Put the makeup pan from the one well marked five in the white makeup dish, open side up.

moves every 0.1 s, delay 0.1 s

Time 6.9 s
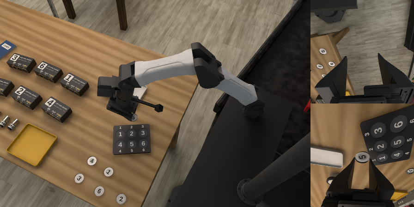C559 R477725375486599507458500409035 L455700246501600499449500414075

R493511565498496503500
R494515560499497502500
R493519553499498502500
R493523543
R493522532499498501500
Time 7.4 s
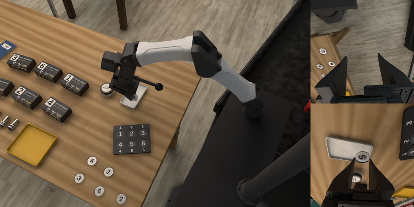C559 R476726398483598506458499409035 L455700246501600499449500414075

R493518522
R492512513499498502500
hold
hold
hold
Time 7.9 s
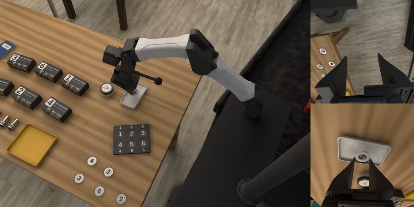C559 R476730406484599506458499409035 L455700246501600499449500414075

R490512501
R488519500500498502500
R489525500
R493530499499498500500
R499532498499498498500
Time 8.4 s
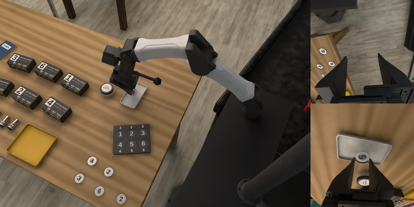C559 R475731406483598506458498409035 L455700246501600499449500414075

R504531497498498497500
R506528497498498496500
R507525496
R506522496
hold
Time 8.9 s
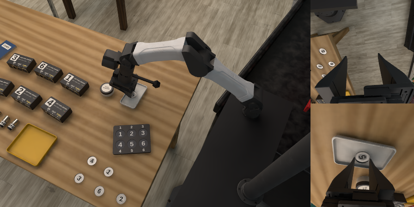C559 R474736406483598506459498409035 L455700246501600499449500414075

hold
R506521497498499496510
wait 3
R506508496
R507488495498499497500
R508467494498499498500
R509447493499499500500
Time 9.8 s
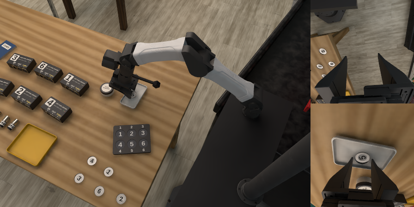C559 R474737406483598506459498409045 L455700246501600499449500414075

R515433493
R523426493499499502500
R528425493500499502500
R531434493
R531454493499499499500
